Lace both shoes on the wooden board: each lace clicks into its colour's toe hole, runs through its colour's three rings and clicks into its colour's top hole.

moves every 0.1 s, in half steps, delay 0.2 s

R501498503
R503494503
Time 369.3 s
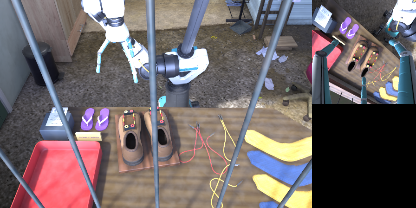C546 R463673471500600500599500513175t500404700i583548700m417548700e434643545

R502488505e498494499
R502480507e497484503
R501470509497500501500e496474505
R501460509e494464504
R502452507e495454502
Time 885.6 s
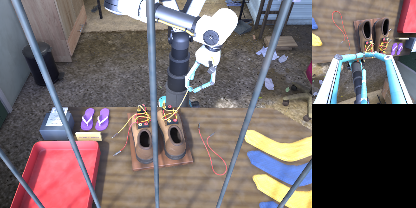C546 R537681448477597506412477542039t500492700i508505699m448530700e473604479

R530600561519440495500
R513610561519440495500
R501618563518440492500
R495622562518440492500e491566490
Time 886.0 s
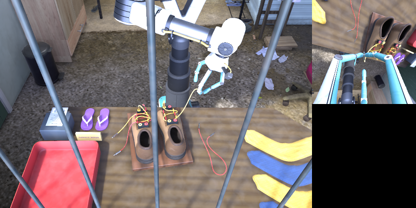C546 R545696458477597509403477506039t500492700i508505699m448530700e477614476

R492624564518440492500e493570491
R494620560517442494500
R496614554516448493500
R497598540511462494500
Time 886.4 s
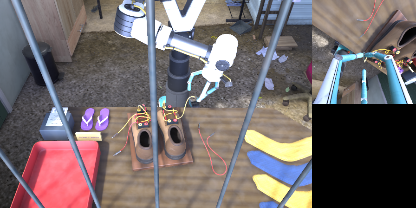C546 R544717469477597511406481470039t500492700i508505699m448530700e476625474

R502580522506478496500
R503566510501490496500
R506560502
R506556500499500497500
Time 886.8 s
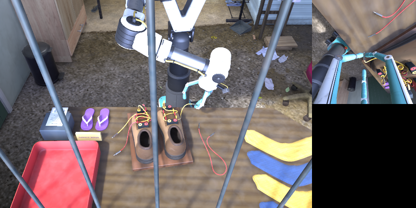C546 R543733474478597512414487450039t500492700i508505699m448530700e476635474

R507556498499500497500
R507556498
R507554498497500497500
R504548500
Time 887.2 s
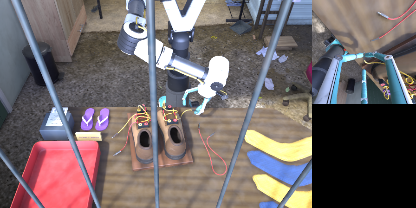C546 R544743474479597512415488449039t500492700i508505699m448530700e478641474

R504538500
R502522501
R504510501
hold
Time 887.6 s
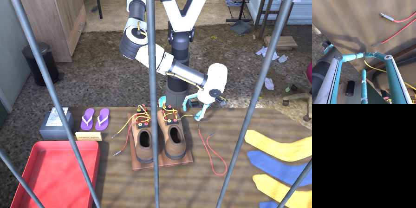C546 R545751474480597511414488450039t500492700i508505699m448530700e479645474

Rt500499500i500499500
Ri499498500
Rt500498500i499496500
R501500503t500489500i506502500m519489500
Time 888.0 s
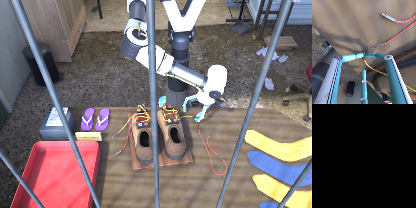C546 R545752474480597511414488450040t500492699i508506700m448530700e479645474

Rt500491499i510504500m517490501
Rt500490499i511505499m516491501
Rt500492500i511506500m514492500
Rt500496501i507505501m514492500
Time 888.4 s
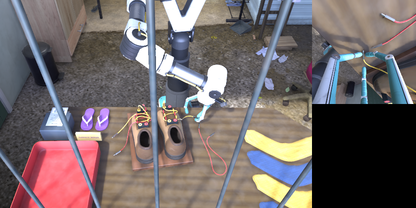C546 R545752474480597511414488450036t500483698i513508699m464521700e479645474

Rt500502503i501502503m514492499
Rt500507503i492498503m512493499
Rt500507503
hold
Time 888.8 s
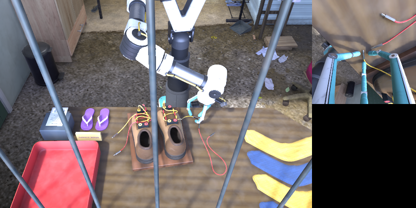C546 R546752474481597511414489450029t500481700i518512700m480511700e479645474

Rt500500498i499498498
Rt500496497
Rt500493497
Rt500494497i501500500
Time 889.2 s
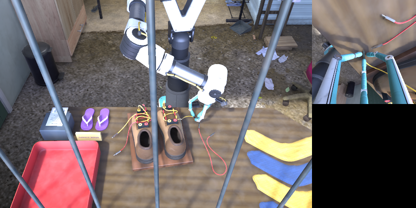C546 R546752474481597511414489450016t500486700i511508700m486508699e479645474

Rt500499499m501501501
R501498503t500500502i501499500m501500501
R501490503t500505502
R501480503498502499500t500503499i491494496m511495496
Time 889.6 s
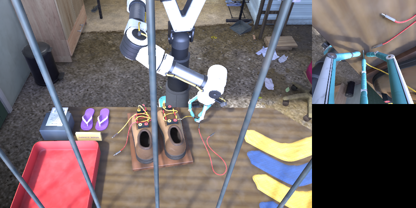C546 R545752474480597511414488450020t500481697i511508699m487507699e479645474

R499474504493516495500t500516494i477486489m524487489
R495474509488532491500t500522491i470482485m531482484e459474501
R489482511482550486500t500494503i508506504m492506504
R486490514479560481500t500492504i507507504m493507504
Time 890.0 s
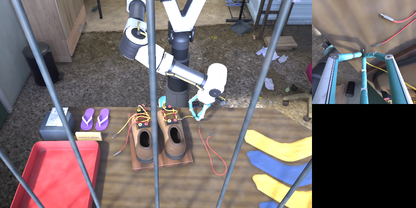C546 R545749474482598510412489454000t500491695i504500695m496500695e476643474

R486496514480564479500t500495504i509507504m491507504
R488498515485560479500i505503501m495503501
R492498510491542486500
R497498507i500501500
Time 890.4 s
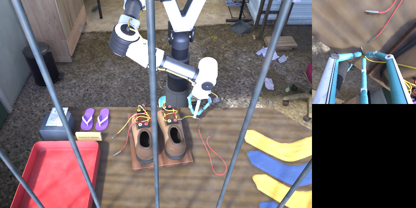C546 R544748475495600503401495486015t500485700i512506699m488506700e465640476

hold
hold
hold
hold
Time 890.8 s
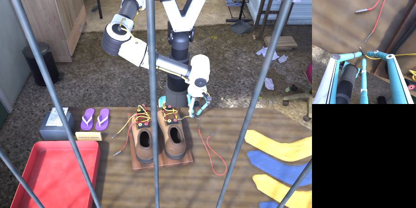C546 R543748476500600500400500500017t500485700i513508700m487507699e462640476

R504510501500492500500
R508522501500486500500
R508528501
R506524500
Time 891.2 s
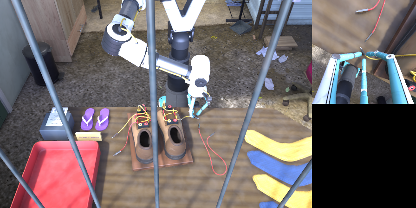C546 R544750476500600500400500497017t500485700i513508700m487507699e462641476

R502514501497498501500
hold
Ri500499500
Rm501500500
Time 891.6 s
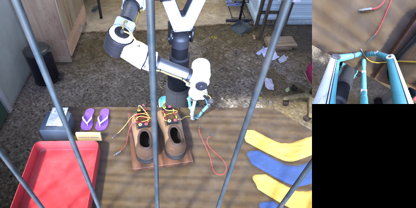C546 R544752476500600500400500494016t500486700i512508699m487507699e464643476

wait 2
Rt500505500i496497500m504498500
hold
Rt500505500i496498500m504498500
Rt500505500i499500500m504498500
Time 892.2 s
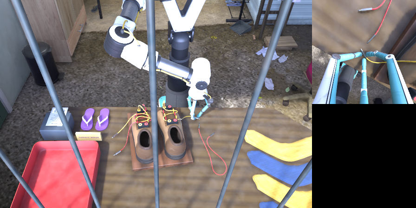C546 R544752476500600499400500494010t500489700i510506699m490506699e464643476

Rt500506500m504498500
Rt500506500m504497500
Rt500506500m505497500
Rt500502499i498498499m501500499
Rt500506497i492495497m507497497
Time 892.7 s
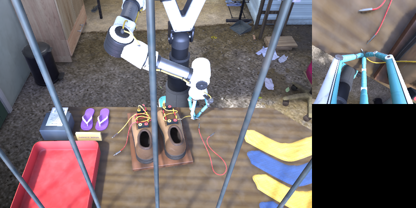C546 R545752476500600499400500494005t500493700i510507700m494503700e464643476

Rt500508496i490494496m509495496
hold
Rm508496497
hold
